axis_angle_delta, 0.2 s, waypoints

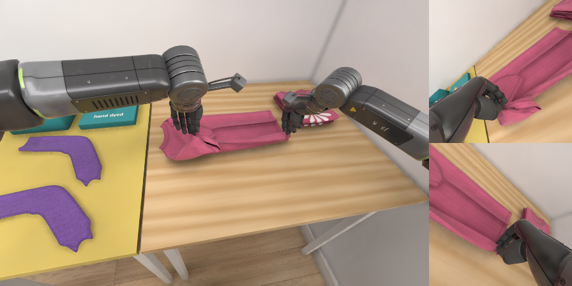R 563 -350 53, -13 -1 -99, 99 0 -13, 0, tips 13 46 121, 17 58 125, 4 55 125, -12 50 122, -28 52 109. L 547 -42 115, -11 0 -99, -99 1 11, 0, tips 14 -49 121, 23 -54 125, 4 -54 124, -12 -50 122, -28 -52 109. Base. Camera 166 -18 476, 66 -14 -73, -18 -98 3

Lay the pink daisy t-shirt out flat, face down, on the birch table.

right position: 0.6 0.0 0.2; rotation: 0.01 1.00 0.00 2.6; thumb: 0.6 2.4 -1.3; index: 0.2 -2.1 -0.9; middle: 0.1 -0.9 -0.4; ring: 0.0 0.0 0.0; little: 0.0 0.0 0.0
left position: 1.8 0.0 0.4; rotation: 0.21 0.98 0.00 1.6; thumb: 0.5 -2.3 -1.3; index: -0.3 1.6 -0.7; middle: 0.1 0.8 -0.4; ring: 0.0 -0.1 0.0; little: 0.0 0.0 0.0
base: 0.0 0.0 0.0
